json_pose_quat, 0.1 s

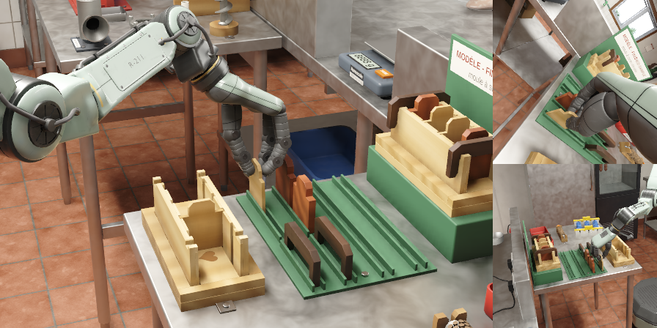R 679 354 77, -1 -26 -97, 100 -3 0, 4, tips 20 42 149, 27 65 150, 5 65 150, -16 63 145. Base. Camera 237 -780 694, 31 84 -45, 94 -35 0
{"arm": {"position": [0.679, 0.354, 0.077], "rotation": [0.092, 0.711, 0.691, -0.093], "gripper": 0.004, "thumb": [0.020, 0.042, 0.149], "index": [0.027, 0.065, 0.150], "middle": [0.005, 0.065, 0.150], "ring": [-0.016, 0.063, 0.145]}, "base": [0.000, 0.000, 0.000]}

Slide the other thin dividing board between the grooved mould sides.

{"arm": {"position": [0.679, 0.354, 0.080], "gripper": 0.000, "thumb": [0.020, 0.048, 0.147], "index": [0.027, 0.063, 0.150], "middle": [0.005, 0.062, 0.149], "ring": [-0.016, 0.060, 0.145]}}
